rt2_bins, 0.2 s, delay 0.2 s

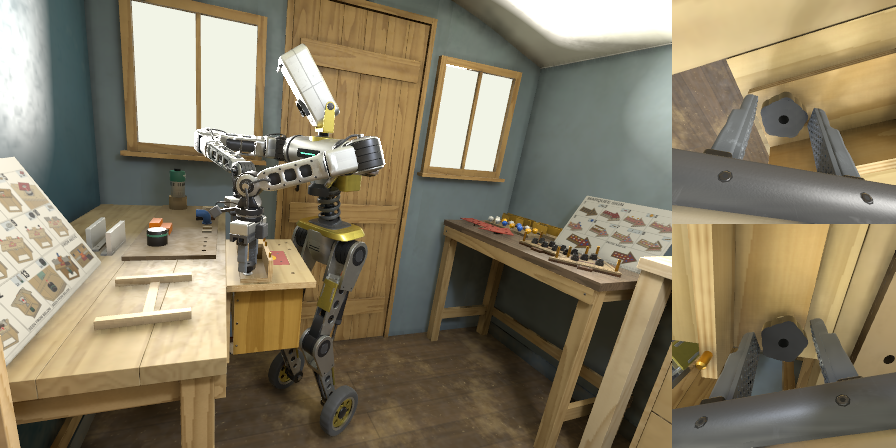R 344 -48 920, 0 0 -100, 99 -12 0, 47. L 486 204 920, 0 0 -100, -85 -52 0, 47. Base. Camera 940 885 1251, -73 -63 -25, -67 74 10

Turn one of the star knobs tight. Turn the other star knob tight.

0 128 128 128 128 128 216 145 128 128 128 128 128 216 145 128 128 128
